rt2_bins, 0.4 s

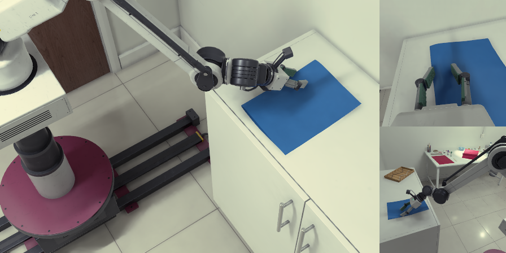R 778 -518 861, 80 -2 -60, -2 -100 0, 44. Camera -4 -1315 2102, 26 54 -80, 85 -53 -8

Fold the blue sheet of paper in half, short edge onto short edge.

0 128 128 112 128 128 128 166
